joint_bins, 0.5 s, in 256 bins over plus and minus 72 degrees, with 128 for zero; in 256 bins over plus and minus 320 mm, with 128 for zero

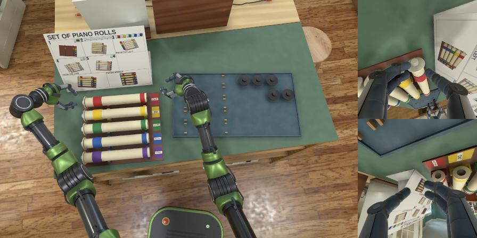R joints -24 46 68 2 -48 -126, 780 177 108, 26 72 -65, -96 24 -12, 27, tips 0 -23 145, 12 22 147, -12 22 147. L joints 45 55 54 56 -84 141, 671 590 93, 21 -41 -89, 95 -11 28, 29, tips 0 24 145, 12 -22 146, -12 -22 147. Torso joints 488. Base. Camera 290 58 1194, 29 4 -95, 11 -99 0

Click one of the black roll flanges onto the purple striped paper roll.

149 127 128 148 104 173 56 128 128 128 128 128 128 128 128 128 128 128 128 128 128 128 57 128 128 128 128 128 128 128 128 128 128 128 128 128
